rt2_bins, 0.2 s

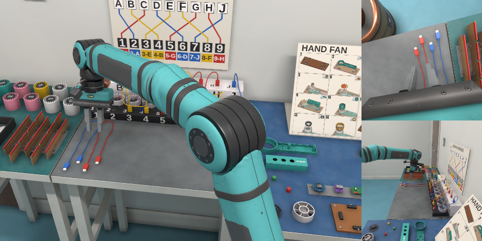R 833 156 894, -20 16 -97, 60 80 0, 24. Base. Camera -111 387 1607, 70 -39 -59, -49 -87 0

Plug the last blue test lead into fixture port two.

0 125 152 116 141 146 130 200 128 128 128
